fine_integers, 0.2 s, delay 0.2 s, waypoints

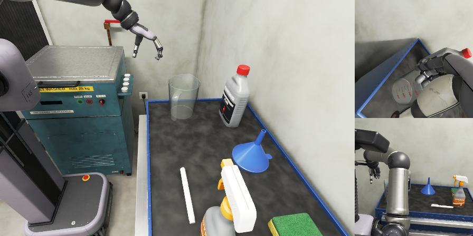R 547 50 207, 0 0 -100, 100 0 0, 77, tips 13 -10 103, 16 89 104, 3 70 103, -11 75 103. Camera 549 -617 458, 14 75 -64, 99 -14 6
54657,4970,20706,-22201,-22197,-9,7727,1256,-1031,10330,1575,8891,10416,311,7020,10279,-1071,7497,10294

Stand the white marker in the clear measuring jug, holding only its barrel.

54685,4929,20663,-22207,-22198,-13,6074,1251,-1032,10330,1275,8891,10416,468,3630,6554,-801,3312,5888
